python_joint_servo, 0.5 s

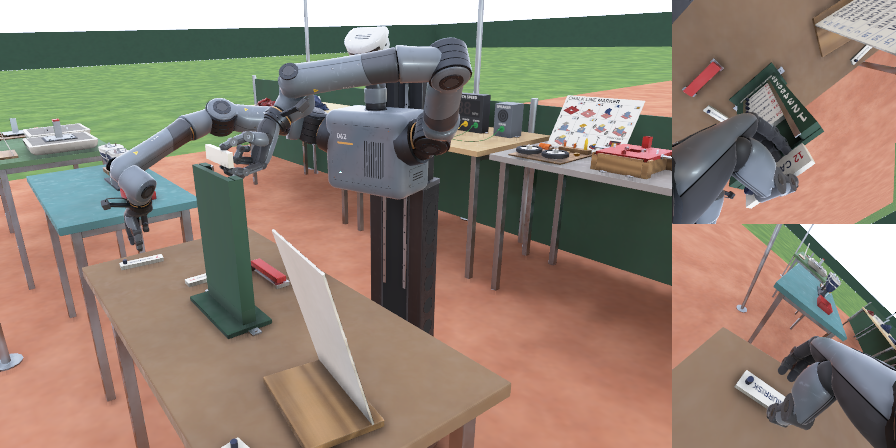R joints 93 57 -119 50 -85 87 -60, 622 -445 71, 1 1 -100, -38 -92 -2, 44, tips 16 16 124, 26 77 125, 6 77 125, -13 40 66. L joints 130 61 -107 100 -92 46 58, 634 18 376, 96 -28 -1, 1 1 100, 27, tips 16 -24 124, 25 -68 125, 6 -68 125, -14 -43 56. Torso joints 586. Base. Camera 1345 895 612, -73 -60 -34, -63 78 -3
right.servo_j([1.623, 0.997, -2.072, 0.879, -1.485, 1.510, -1.050])
right.gripper.move(0.044)
right.move_thumb(0.016, 0.016, 0.124)
right.move_index(0.026, 0.077, 0.125)
right.move_middle(0.006, 0.077, 0.125)
right.move_ring(-0.013, 0.040, 0.066)
left.servo_j([2.268, 1.059, -1.860, 1.747, -1.612, 0.797, 1.020])
left.gripper.move(0.027)
left.move_thumb(0.016, -0.024, 0.124)
left.move_index(0.025, -0.068, 0.125)
left.move_middle(0.006, -0.068, 0.125)
left.move_ring(-0.014, -0.043, 0.056)
torso.move(0.586)
base.move(0.000, 0.000, 0.000)

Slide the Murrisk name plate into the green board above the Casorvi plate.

right.servo_j([1.590, 0.952, -2.080, 0.832, -1.501, 1.500, -1.074])
right.gripper.move(0.045)
right.move_index(0.026, 0.076, 0.125)
right.move_middle(0.006, 0.076, 0.124)
left.gripper.move(0.013)
left.move_thumb(0.018, -0.037, 0.121)
left.move_index(0.024, -0.061, 0.123)
left.move_middle(0.006, -0.061, 0.123)
left.move_ring(-0.013, -0.043, 0.056)
